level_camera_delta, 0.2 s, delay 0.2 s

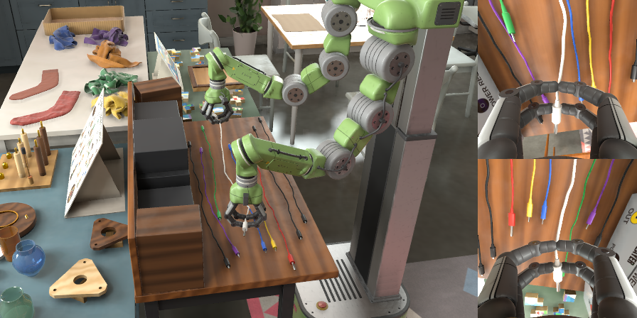R -74 928 1771, -1 100 -1, -92 -2 -40, 0, tips 18 -7 130, 18 5 130, -18 12 129, -18 -12 129. L 29 962 1191, 0 100 0, 100 0 -5, 0, tips 19 7 130, 18 -5 130, -18 -12 129, -18 12 129. Base. Camera 1022, 1 53 85, 100 -1 0

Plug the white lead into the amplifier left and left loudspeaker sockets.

R506493408499466500500t500515489i500477482m500479486r500522486 L498467486500536500500t500485489i500523482m500520486r500479486 B500500500
